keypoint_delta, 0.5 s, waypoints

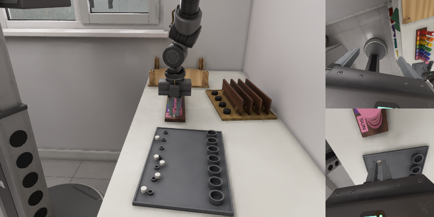R 42 390 803, 0 100 0, 100 0 -6, 14. L -295 55 1279, 0 100 0, 85 0 -52, 110. Camera 473, 0 42 91, 100 0 0

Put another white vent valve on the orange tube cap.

R509423594514500498486500500 L499500501501500499501500499
